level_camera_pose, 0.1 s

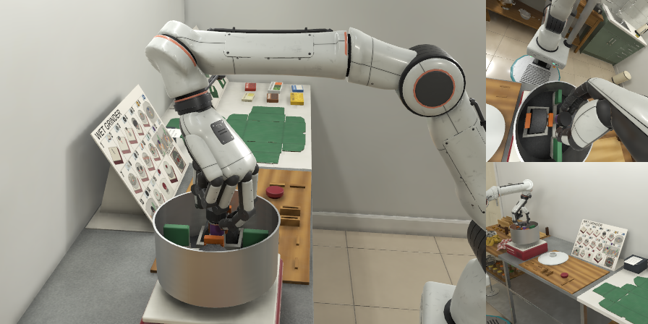R -44 502 909, -21 97 15, 79 26 -56, 43, tips 21 34 176, 34 98 178, 9 98 178, -14 57 90, -31 56 81. Base. Camera 1541, 0 41 91, 100 -1 0
R489626477479597515579526444043t500500500i500500500m500500500r500500500l500500500 B500500500

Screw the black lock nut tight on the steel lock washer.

R489626477476597511588526460043t499500500r500500503l501500502
